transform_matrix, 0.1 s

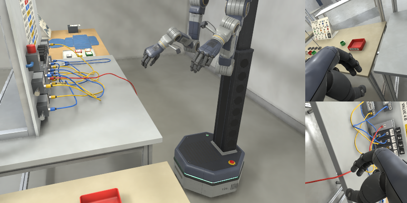R 476 -45 963, 25 -40 -88, 91 41 8, 34, tips 15 22 124, 24 71 125, 6 71 125, -10 40 64, -22 39 59. L 412 454 1102, 32 -8 -94, -78 -60 -21, 27, tips 15 -26 124, 23 -68 125, 6 -68 126, -10 -41 66, -22 -39 60. Base. Camera 932 1434 1492, -28 -85 -45, -95 31 1
right matrix: -0.329 0.909 0.255 0.476 0.819 0.409 -0.403 -0.045 -0.471 0.076 -0.879 0.963; gripper: 0.034; thumb: 0.015 0.022 0.124; index: 0.024 0.071 0.125; middle: 0.006 0.071 0.125; ring: -0.010 0.040 0.064; little: -0.022 0.039 0.059
left matrix: 0.546 -0.775 0.318 0.412 -0.798 -0.597 -0.084 0.454 0.255 -0.208 -0.944 1.102; gripper: 0.027; thumb: 0.015 -0.026 0.124; index: 0.023 -0.068 0.125; middle: 0.006 -0.068 0.126; ring: -0.010 -0.041 0.066; little: -0.022 -0.039 0.060
base: 0.000 0.000 0.000

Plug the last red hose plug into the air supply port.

right matrix: -0.368 0.881 0.297 0.474 0.725 0.472 -0.502 -0.044 -0.583 0.030 -0.812 0.922; middle: 0.007 0.071 0.125; ring: -0.010 0.040 0.066; little: -0.021 0.039 0.058
left matrix: 0.546 -0.775 0.318 0.412 -0.798 -0.596 -0.084 0.454 0.254 -0.208 -0.944 1.102
